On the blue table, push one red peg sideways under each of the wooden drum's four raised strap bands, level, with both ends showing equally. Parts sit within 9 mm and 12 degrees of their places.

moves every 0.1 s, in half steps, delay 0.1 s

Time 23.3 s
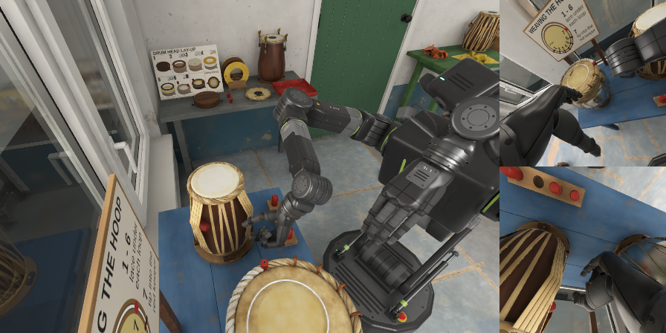C542 R498652352408539502538591480021t515522624i515571626m507544574r490540566l479539559e530600428 L567609330500600500584500554096t515512623i521394624m504394625r487393622l472396602e635584284

R548500529492488467500e494508548
R545504534493488465500e493514554
R544508539493488465500e490524555
R542512542491490464500e493526561
R541518548490488463500e496532565
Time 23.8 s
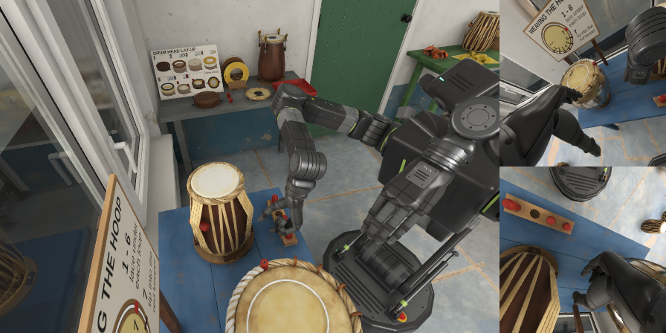C542 R509653357421561490561576480021t515522624i515571626m507544574r490540566l479539559e528603441 L567609330500600500584500554096t515512623i521394624m504394625r487393622l472396602e635584284

R536520552490488463500
R532522555490488463500
R529528557491488464500
R526532558491488464500
R521534557491488464500
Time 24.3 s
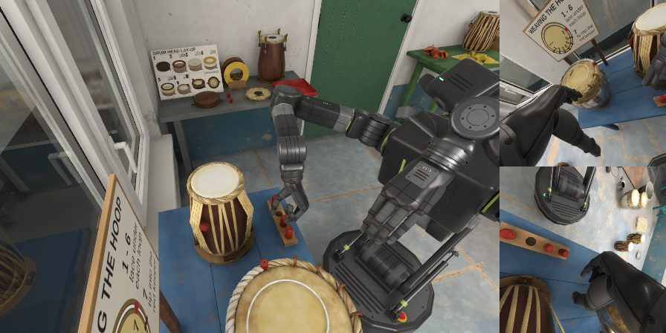C542 R519659369445580477583552482021t515522624i515571626m507544574r490540566l479539559e528612459 L567609330500600500584500554096t515512623i521394624m504394625r487393622l472396602e635584284

R517536557490488463500
R512538554490490463500
R509538550491490464500
R505536538492490467500
R504532528494490471500
